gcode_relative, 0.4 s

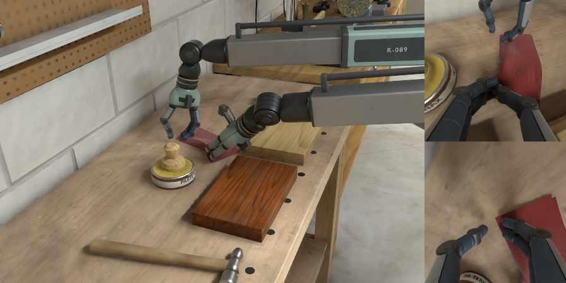R 695 -532 23, 25 -1 -97, -97 0 -25, 24, tips 0 -22 145, 12 20 146, -12 20 147. L 635 -383 23, 34 -63 -70, -91 -41 -7, 0, tips 0 1 144, 12 -4 146, -12 -3 145. Camera 969 612 615, -28 -84 -47, -94 34 -5

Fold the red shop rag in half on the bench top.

T1 G91 G1 X1.9 Y-3.0 Z-0.7 A0.0 B0.0 C0.0 S26.4
